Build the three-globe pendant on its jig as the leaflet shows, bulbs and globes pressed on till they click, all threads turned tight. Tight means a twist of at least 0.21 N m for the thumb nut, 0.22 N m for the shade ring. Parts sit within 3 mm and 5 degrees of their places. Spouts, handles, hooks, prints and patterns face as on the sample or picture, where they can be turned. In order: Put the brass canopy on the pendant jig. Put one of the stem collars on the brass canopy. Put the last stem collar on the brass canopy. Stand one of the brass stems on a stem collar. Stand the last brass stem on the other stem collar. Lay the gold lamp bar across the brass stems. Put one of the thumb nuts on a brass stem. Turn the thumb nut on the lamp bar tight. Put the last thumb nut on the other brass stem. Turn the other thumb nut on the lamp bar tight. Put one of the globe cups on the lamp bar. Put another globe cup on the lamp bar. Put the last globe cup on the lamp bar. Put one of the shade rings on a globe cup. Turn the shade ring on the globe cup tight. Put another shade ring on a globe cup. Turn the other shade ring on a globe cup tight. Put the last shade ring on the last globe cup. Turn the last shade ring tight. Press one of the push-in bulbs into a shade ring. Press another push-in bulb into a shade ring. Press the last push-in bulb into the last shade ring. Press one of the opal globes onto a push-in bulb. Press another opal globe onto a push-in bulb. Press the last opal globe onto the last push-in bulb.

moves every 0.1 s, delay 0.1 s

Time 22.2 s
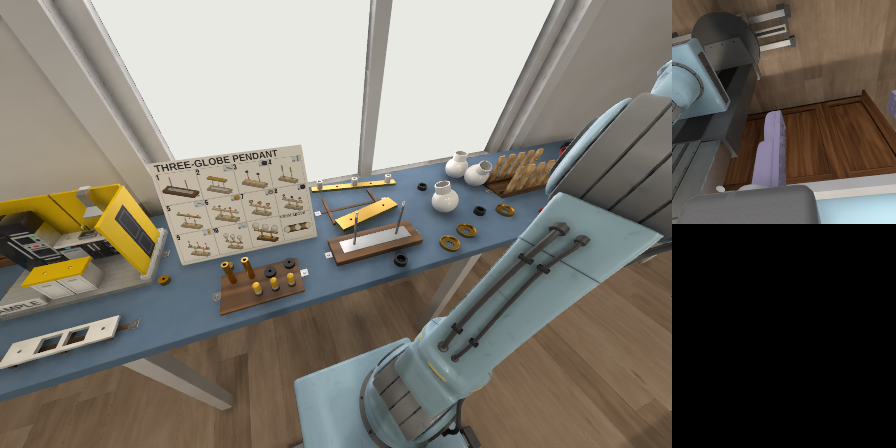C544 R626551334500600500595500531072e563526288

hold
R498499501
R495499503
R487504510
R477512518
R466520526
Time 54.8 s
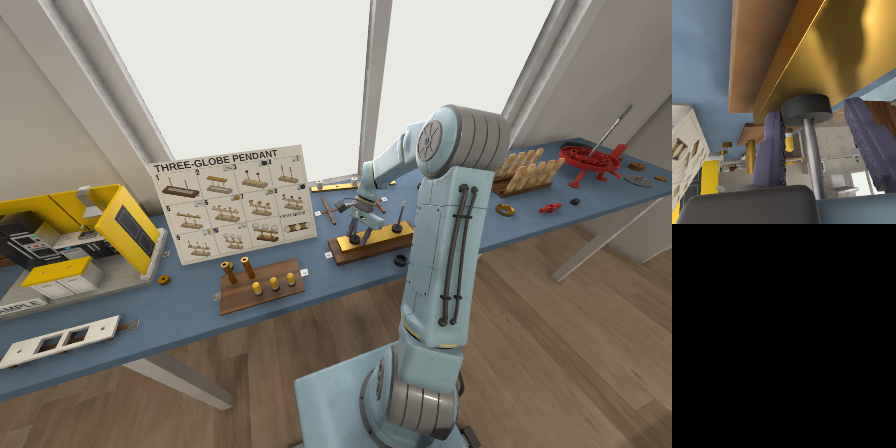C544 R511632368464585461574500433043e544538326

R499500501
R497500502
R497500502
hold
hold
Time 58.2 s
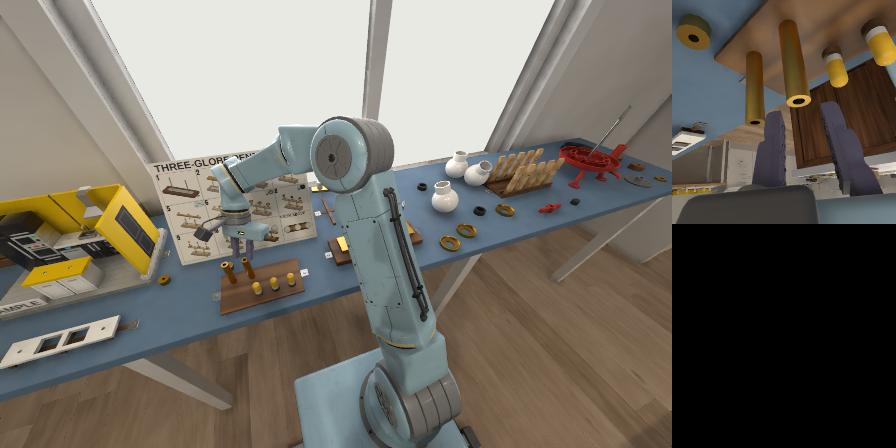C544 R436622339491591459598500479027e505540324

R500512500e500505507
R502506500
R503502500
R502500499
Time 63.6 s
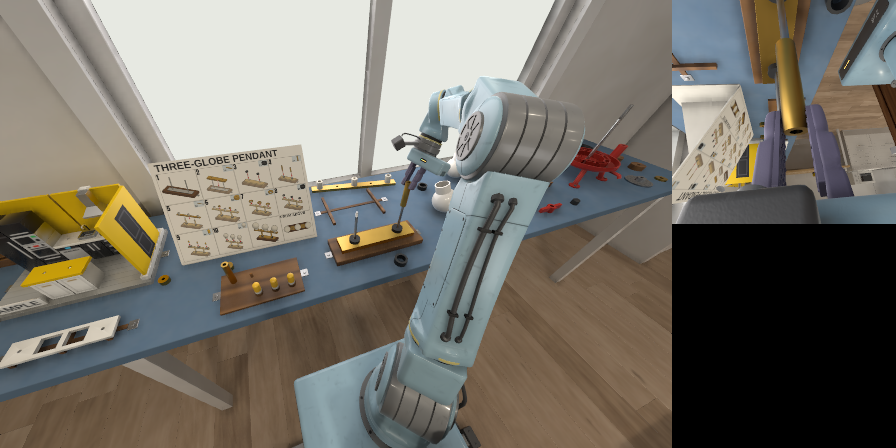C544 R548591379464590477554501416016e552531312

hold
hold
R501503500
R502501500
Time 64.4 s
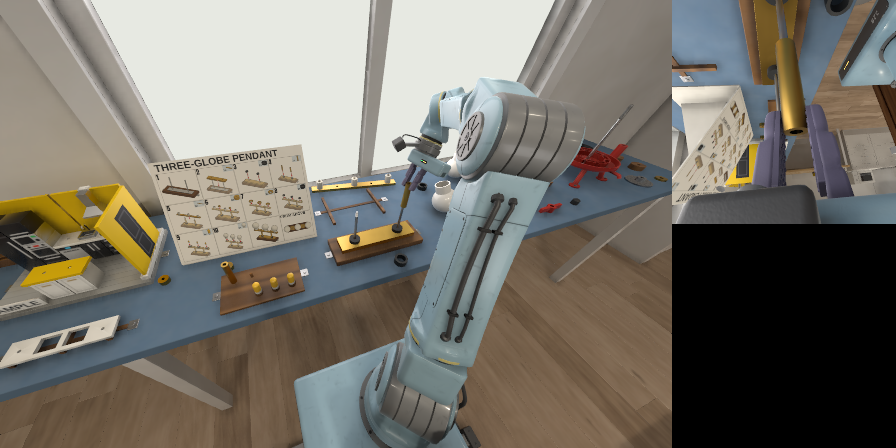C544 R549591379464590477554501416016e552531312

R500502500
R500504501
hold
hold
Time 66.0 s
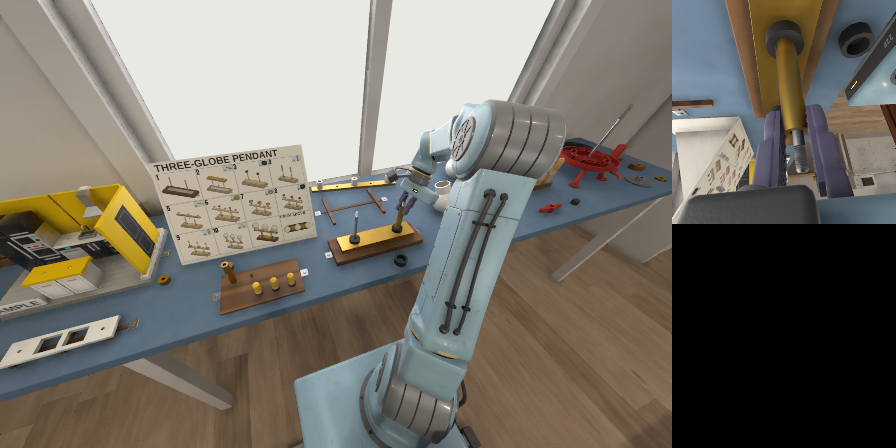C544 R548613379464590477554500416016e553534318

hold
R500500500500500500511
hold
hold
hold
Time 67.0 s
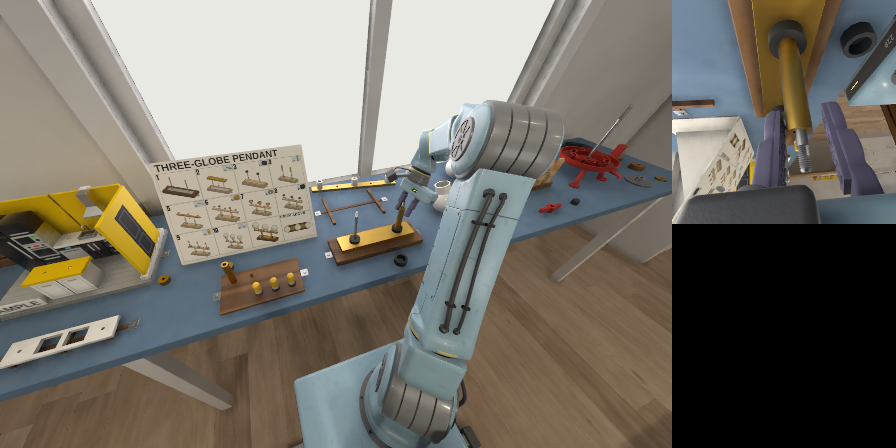C544 R548614380464590477554500416027e553534318

hold
hold
R500492500
R498483500
R490473496500498500500e496492489
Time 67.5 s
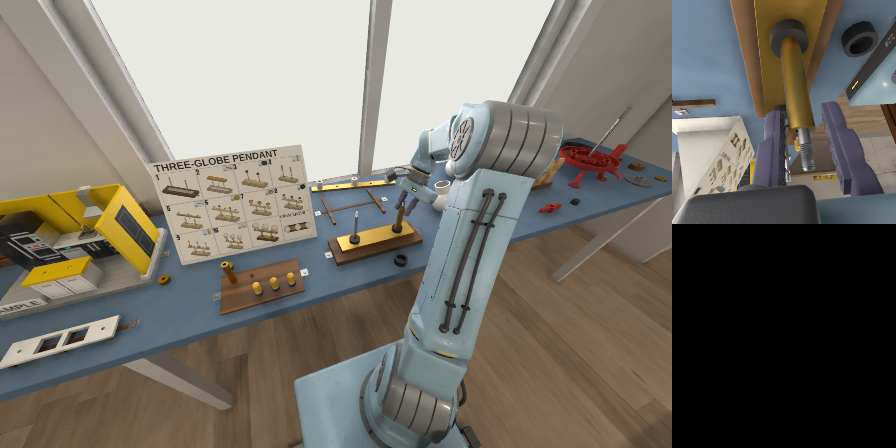C544 R548611380464591477554500416027e553534317

R478470492500495500500e491490484
R462472485501493499500e483487481
R448478480501491499500
R441484478501489499500
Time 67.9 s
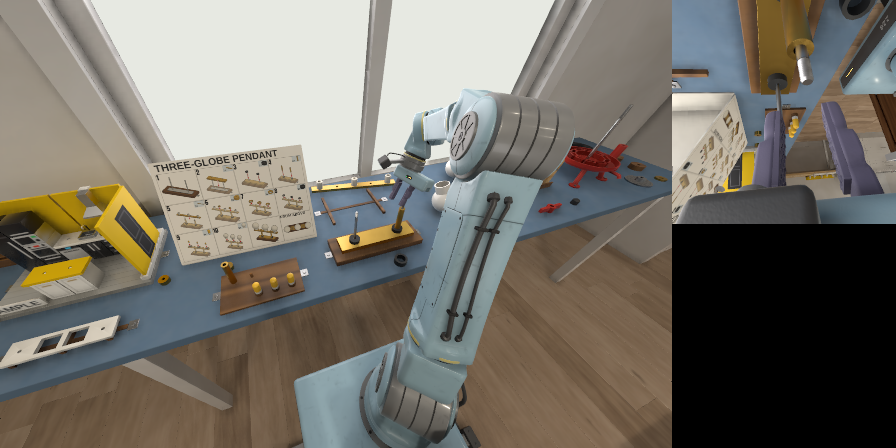C544 R535599376467591475561501421027e546528309

R440490478501488500500
R439495477500487500500
R439497476500486499500
R439500478500486499500
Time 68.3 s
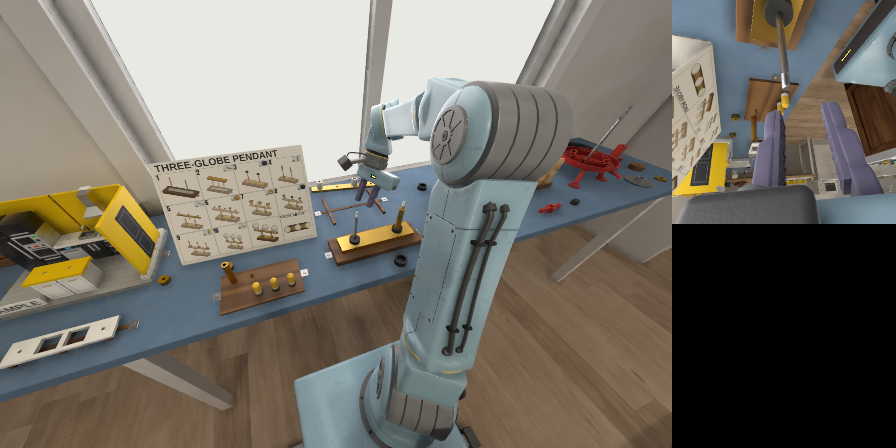C544 R509596366473592471574501433027e537526304

R439503477500486500500
R440505477500486500500
R439506477500486500500
R439508477499487501500
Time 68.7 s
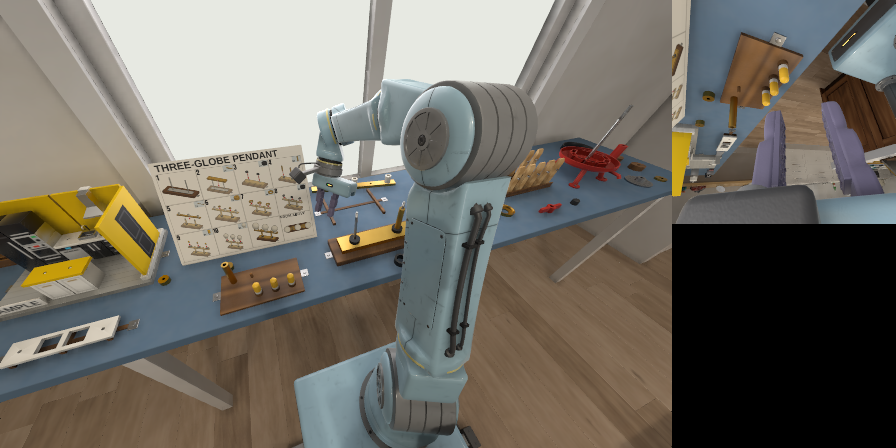C544 R482597356481592466587500451027e528526306

R441511478499487501500e480510518
R441513478499488501500e477512521
R440514478499489501500e472514522
R441516478499490501500e468517521
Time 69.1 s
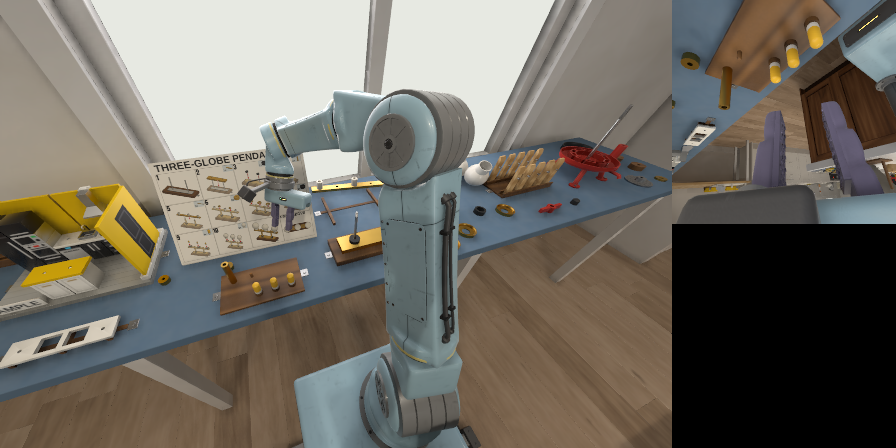C544 R456602346487591461595500468027e518531314

R443518479499491501500e465519519
R446520481500494500500e464520516
R452521483
R467518488500500501500
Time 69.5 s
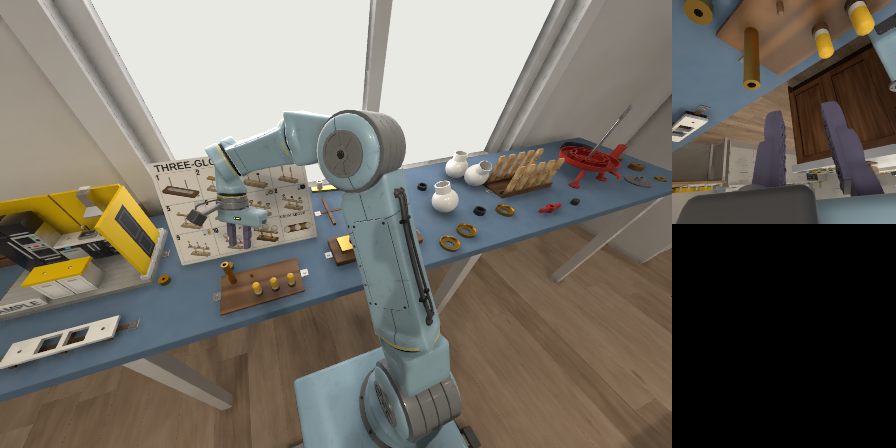C544 R432610337492591459598499479027e502540322

R481513494
R493507499
hold
R501500500500500500500
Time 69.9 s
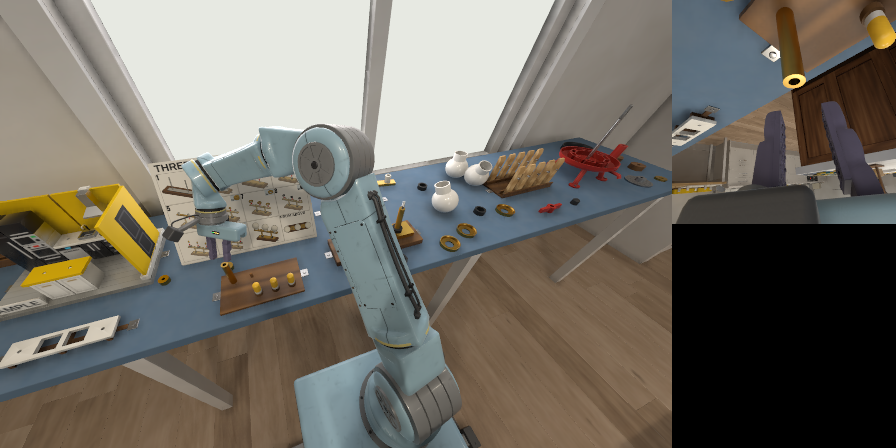C544 R424615335491591459598500479027e499542323

hold
R500501501
R500504501
R499509500
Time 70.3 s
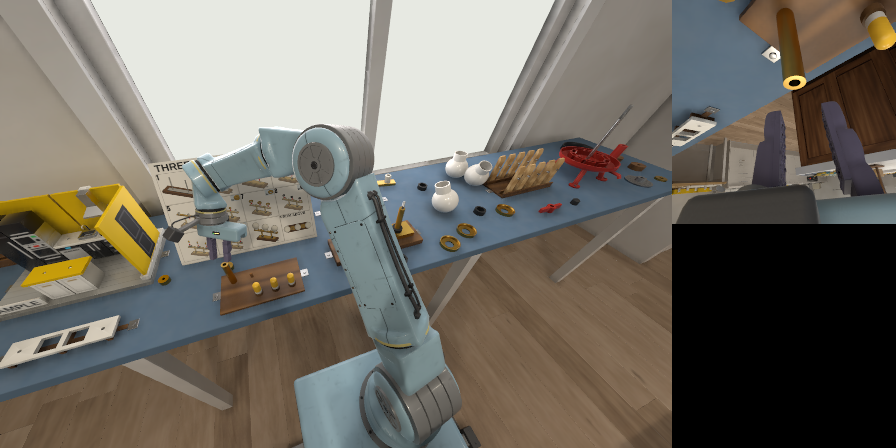C544 R424616335491591459598500479027e498542323

R499517500
R500522500
R501519500
R501511500
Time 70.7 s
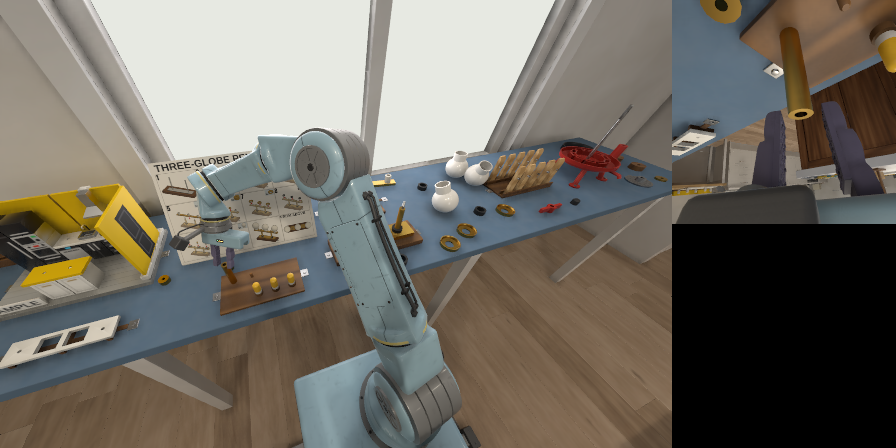C544 R424623335491591459598500479027e497545325

R501506500
R503502499
hold
hold
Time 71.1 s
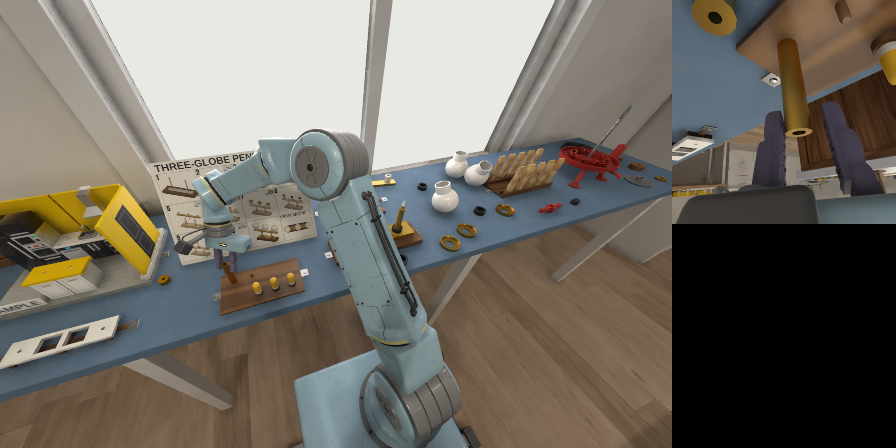C544 R425625335491591459598500479027e497545325

hold
R500500500500500500473
hold
hold
hold
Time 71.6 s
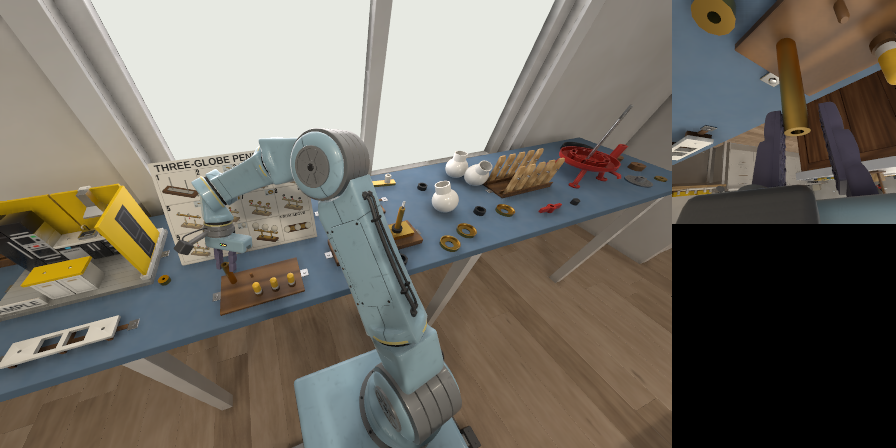C544 R425625335491591459598500479017e497545325

hold
hold
hold
hold
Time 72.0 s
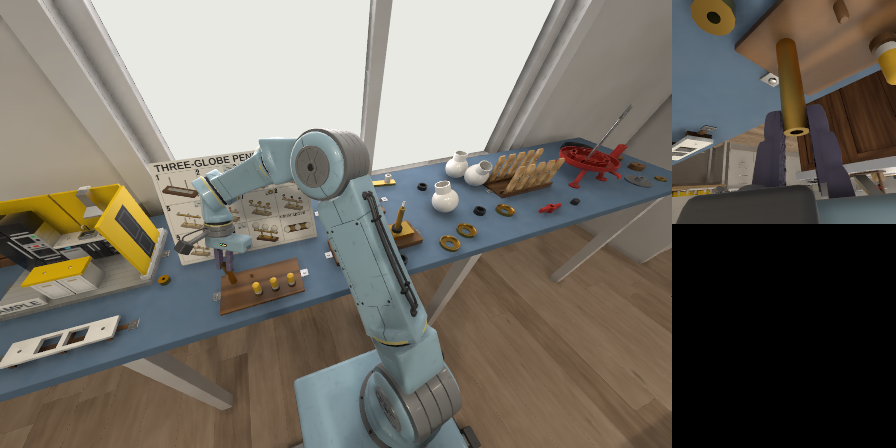C544 R425625335491591459598500479016e497545325

hold
R500493500
R500484501
R505472502
R512464504
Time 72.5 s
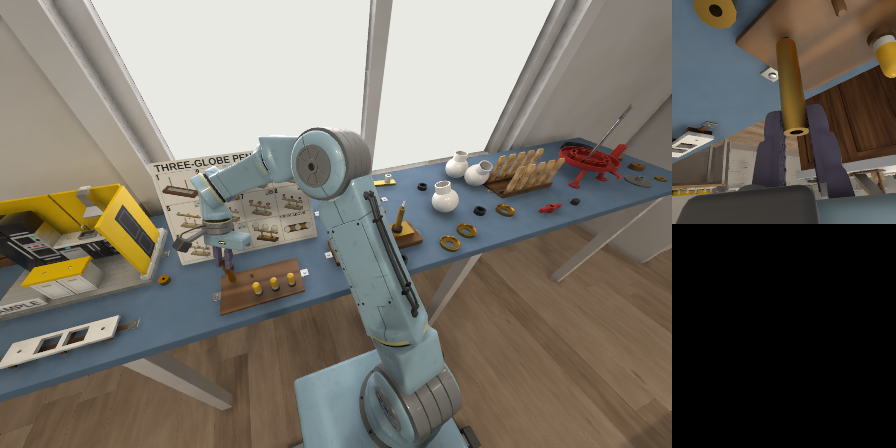C544 R425620335491591459598500479016e499542323

R527462510
R541465515
R550470518e535483489
R553474519
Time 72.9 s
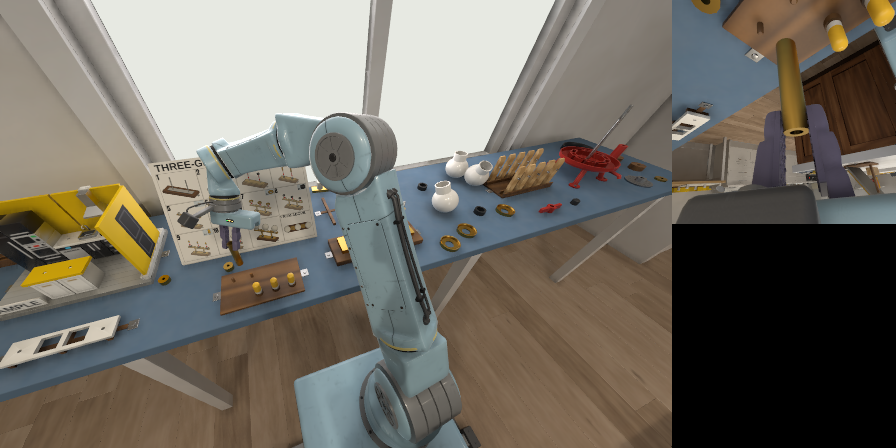C544 R439604340490591459598501479016e511535317

R555479520
R555480520
R556482521
R557483521
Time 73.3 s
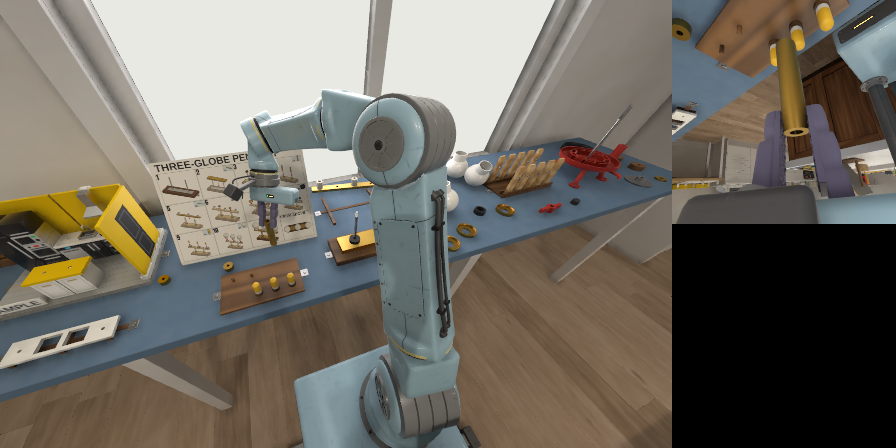C544 R462595348490591459598501479016e523529311

R557484521
R557486521
R557487521
R558488521
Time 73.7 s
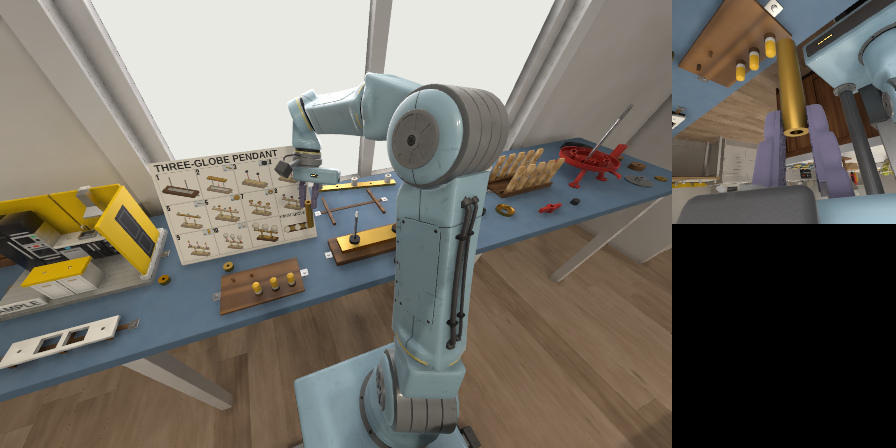C544 R487588357490591459598501479016e532527308

R553491520
R547494518
R534500512e513502505
R520503507e510502505
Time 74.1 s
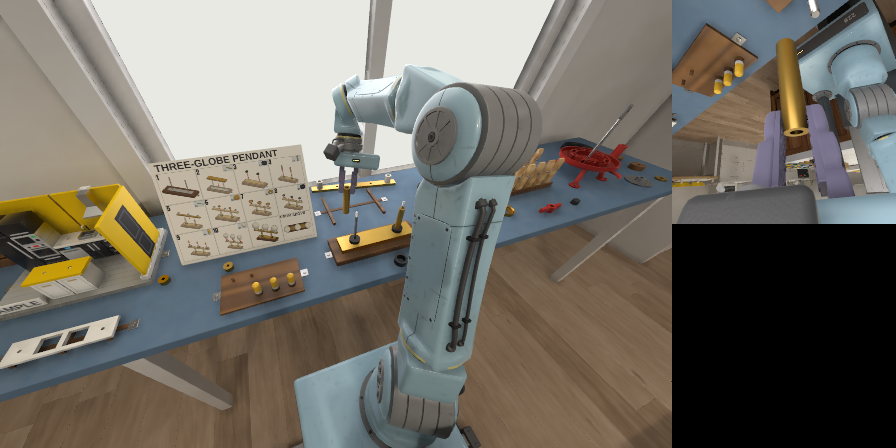C544 R509585365490591459598501479016e538527309

R509503504
hold
hold
hold
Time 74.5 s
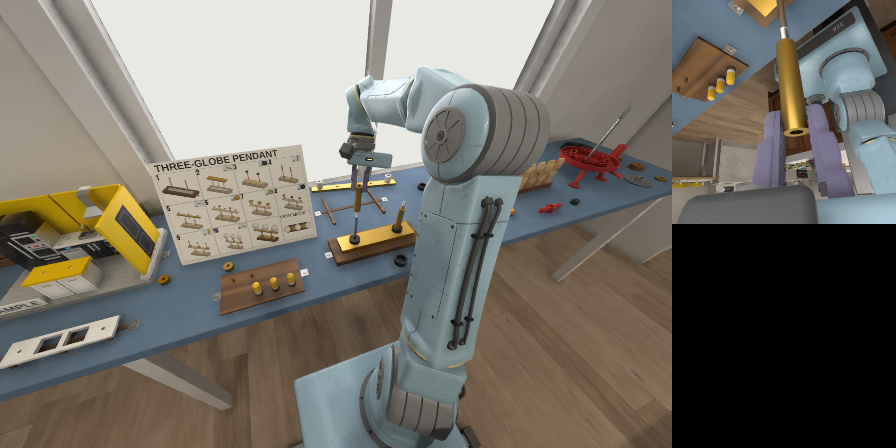C544 R512586366491591459598501479016e539528309

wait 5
R500503499
R500507499
R500510499
R500511500
R500511500
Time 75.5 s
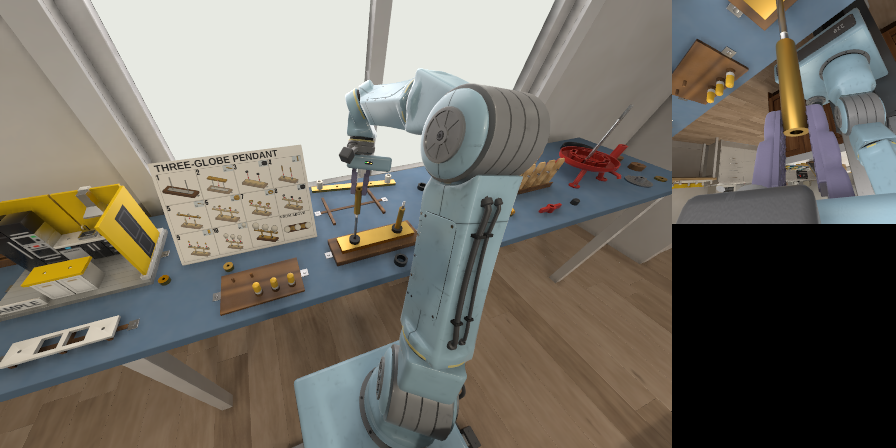C544 R512589366491591459598501479016e539528310

R500511500
hold
R500502500
hold
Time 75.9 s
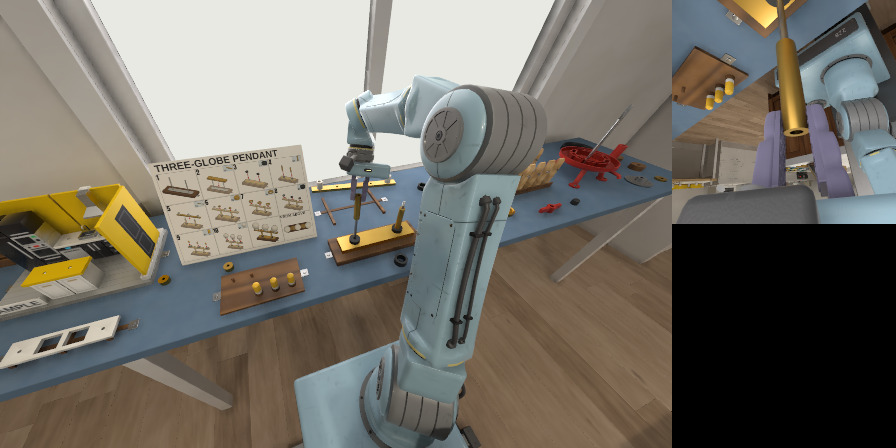C544 R512593366491591459598501479016e539528310

hold
R500505500
R500513500
R500525501
R500533500
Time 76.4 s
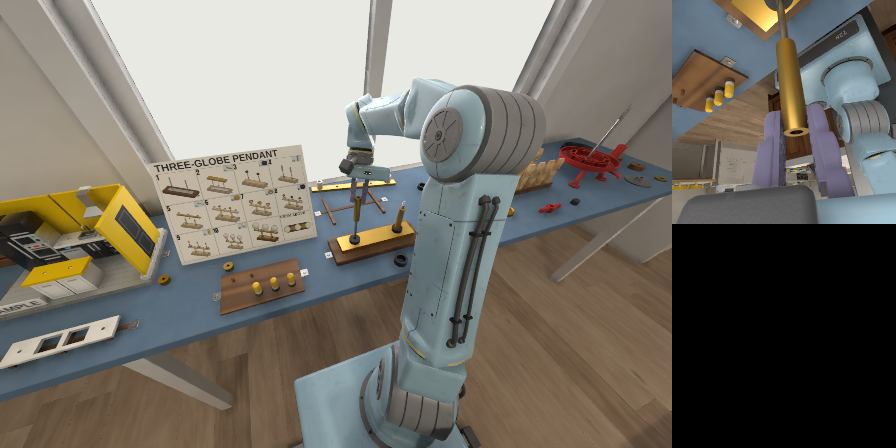C544 R512597366491591459598501479016e540529312

R500536500
R500533500
R500524500
R500514500
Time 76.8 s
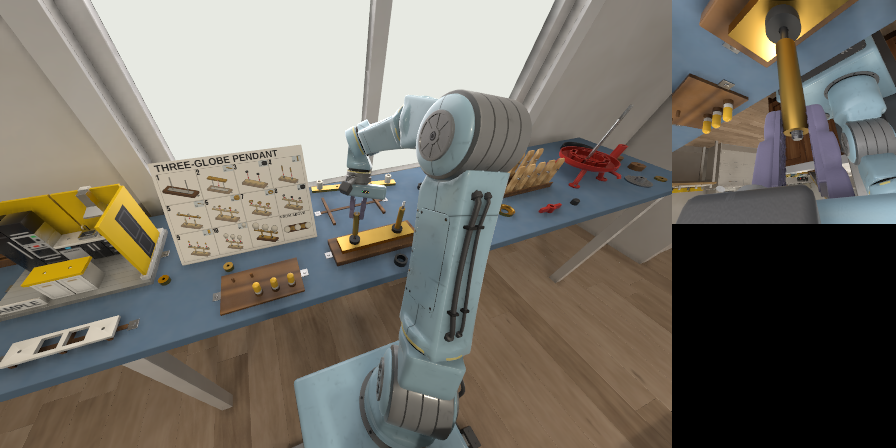C544 R512612366491591459598500479016e540532317

hold
hold
hold
R500501500500500500511
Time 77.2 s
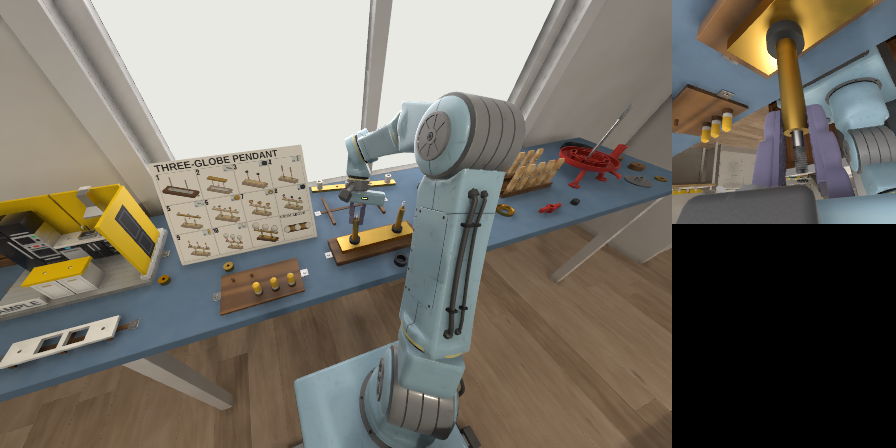C544 R512614366491591459598500479016e540532317

hold
hold
hold
hold
R498500501
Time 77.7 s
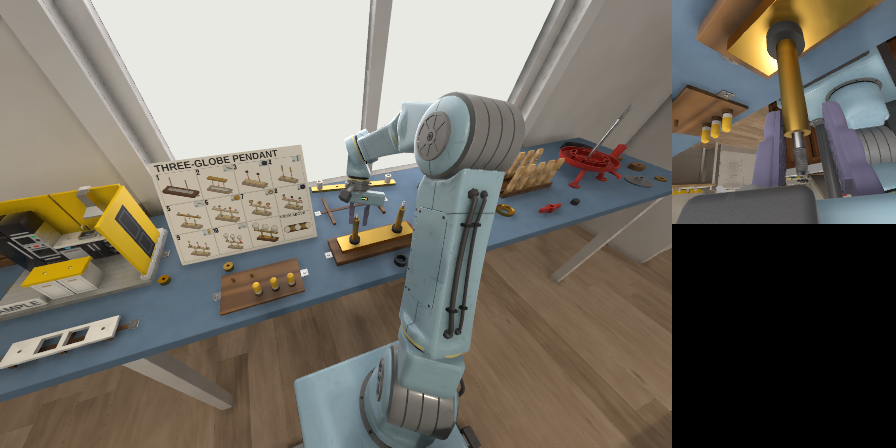C544 R512614366491591459598500479028e540532317

R496500501
R497500501
hold
hold
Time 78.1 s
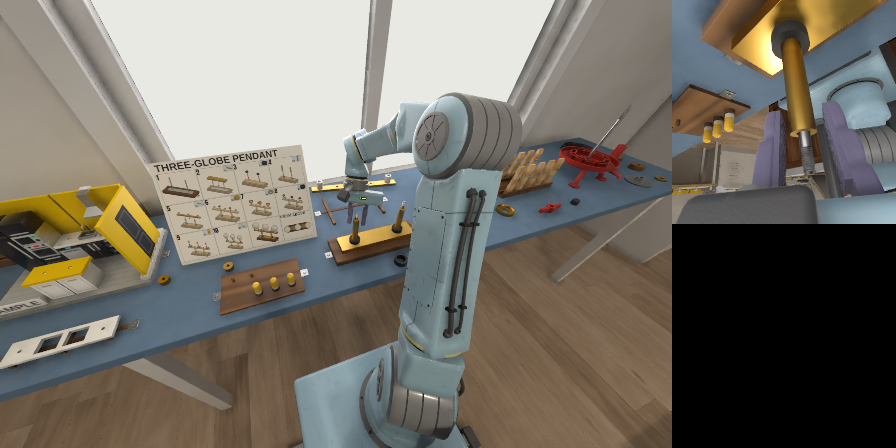C544 R511614366491591459598500479028e540532318

R500492502
R500484507
R501481523
R502483542
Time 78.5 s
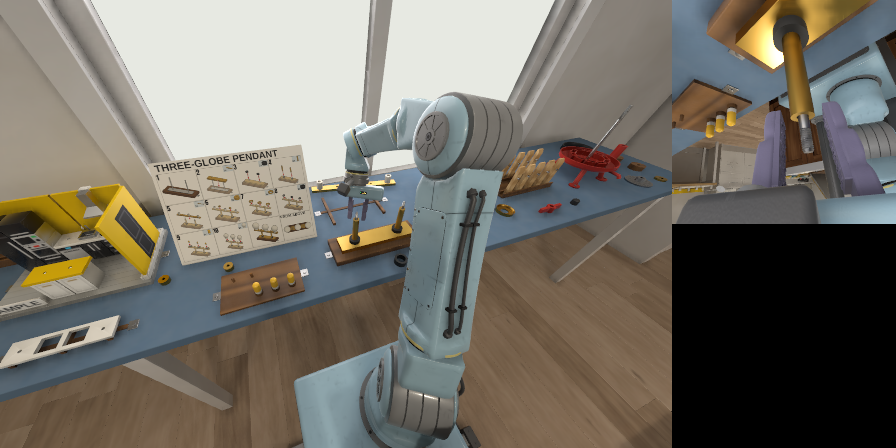C544 R511608371491591459598500479028e540533320

R503491557504499501500
R503499565509497502500e503529540
R503506568517494502500e502527534
R504510571524492502508e501522526
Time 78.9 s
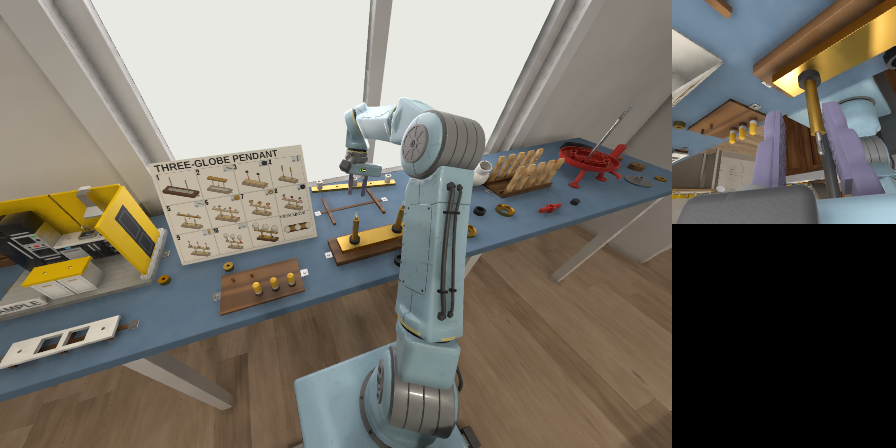C544 R513607397491595471599505484028e540544335

R504511572529490501500e501519520
R504513573531489501500
R503514572532489499500
R503515571531490498500
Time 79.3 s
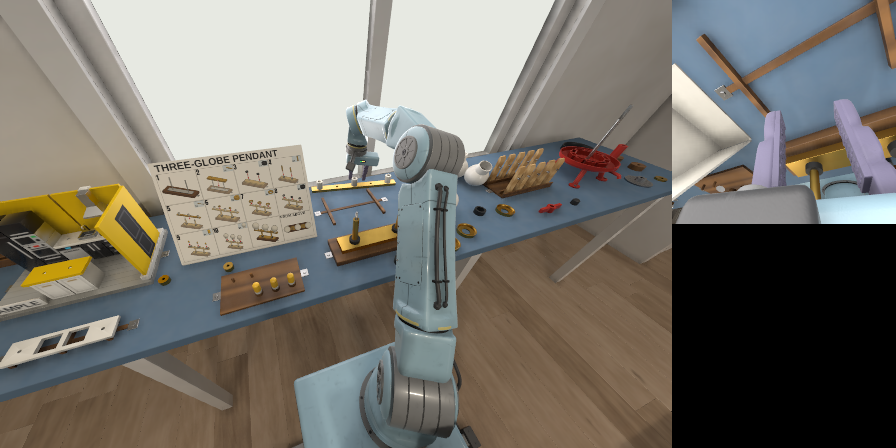C544 R515612428492599512600507503036e540553344

R502516567527491497500
R502516559522493497500
R502515541514496498500
R502513523507498499500
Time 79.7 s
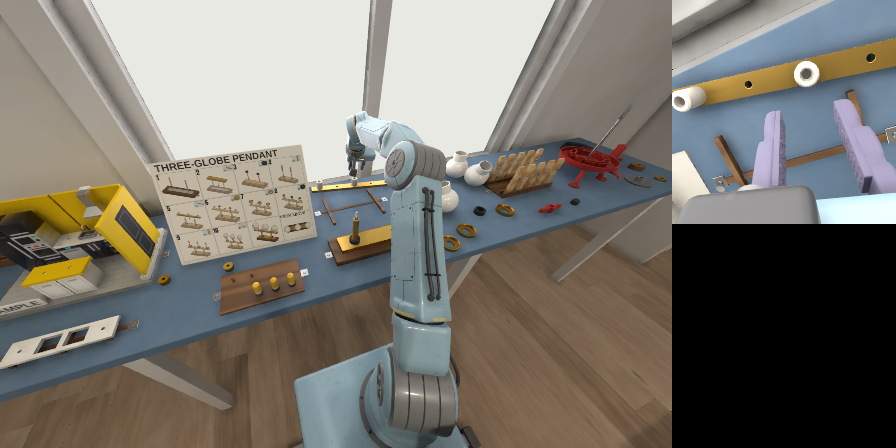C544 R516619452494591540599500515036e539564352

R500507510
hold
hold
hold
R501507501
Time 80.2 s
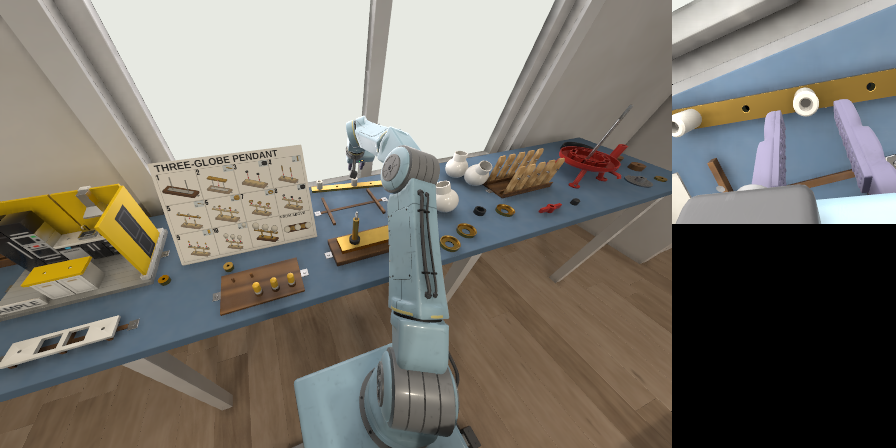C544 R516621454494590542599500516036e539566354

R501516501
R501528501
R500536500
R500532500
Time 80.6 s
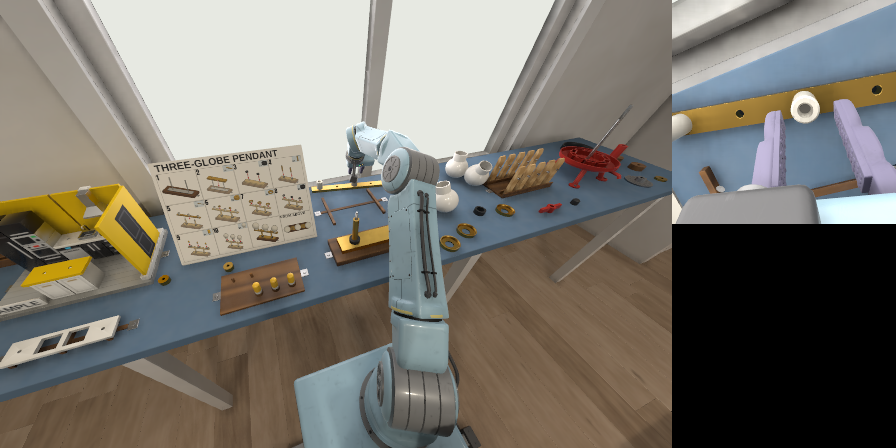C544 R516630455494590542599499516036e540569356

R500520500
R502509500
R503503501
hold
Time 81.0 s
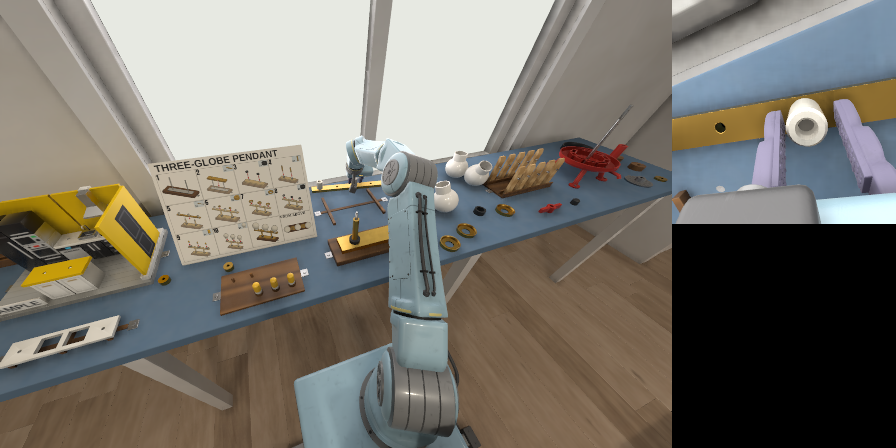C544 R517637455494590542599500516036e540571357

hold
R500500500500501500473
hold
R500500500500500500500
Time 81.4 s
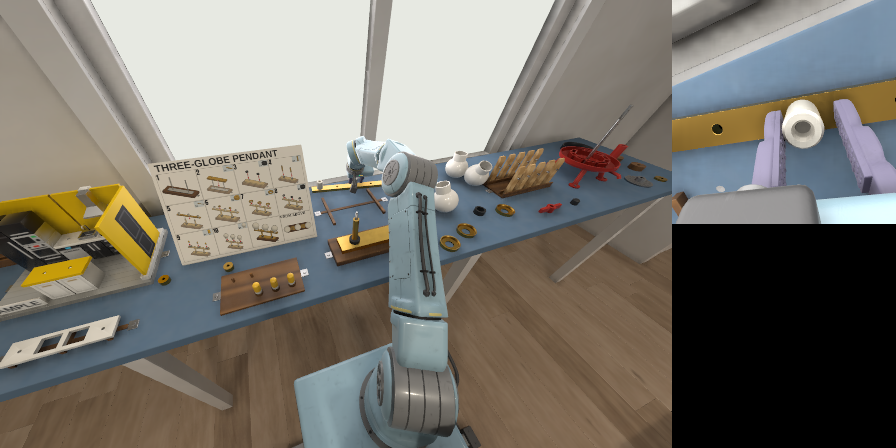C544 R517637455494590542599500515032e540571357

hold
hold
hold
hold
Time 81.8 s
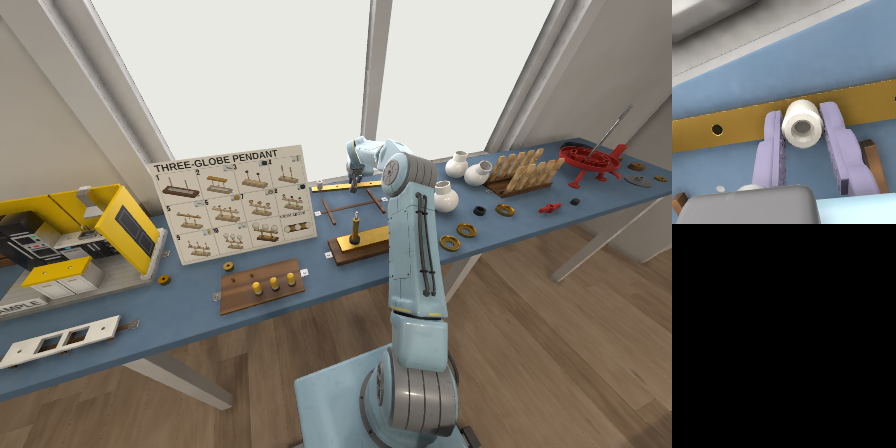C544 R517637455494590542599500515026e540571357

hold
R501493496e505495497
R502486491
R504474480500499500500
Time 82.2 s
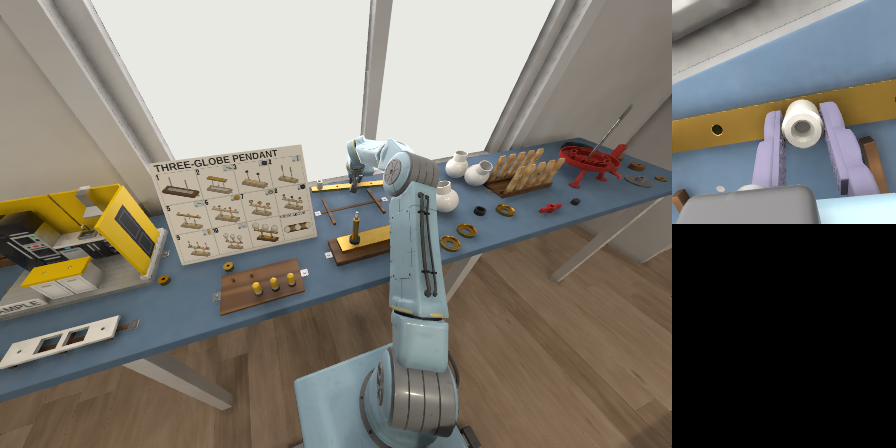C544 R518635453494590542599500515026e542568355

R504466468500498500500
R506461458500497500500
R508461453500497500500
R508463450500497500500
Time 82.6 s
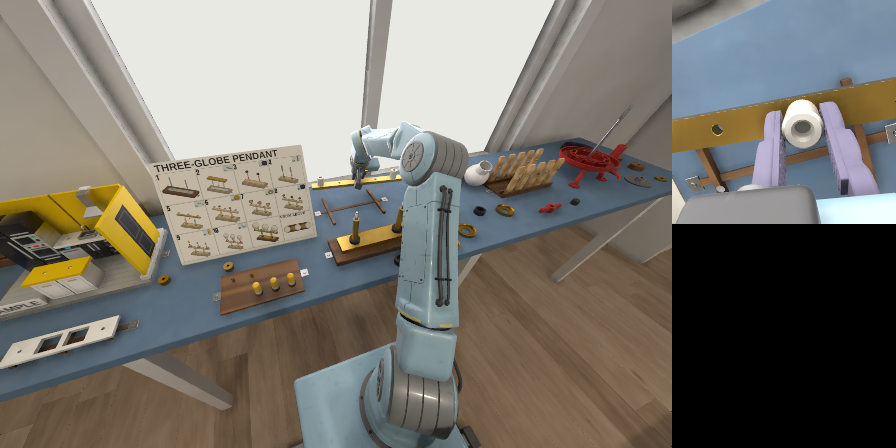C544 R520620436492590542598500519026e547550340

R508465448500496499500
R508468447500496499500
R508469446499496500500e509468448
R508471444499496500500
